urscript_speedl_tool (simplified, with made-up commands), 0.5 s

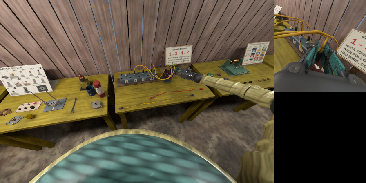R 369 569 759, -76 9 64, 64 -3 76, 16. Base. Camera 1549, 0 77 64, 100 0 0

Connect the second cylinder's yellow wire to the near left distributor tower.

speedl(in_tool([-0.013, -0.001, 0.076, -0.05, 0.13, 0.05]), a=5)
rq_move(255)
set_base([0.000, 0.000, 0.000])
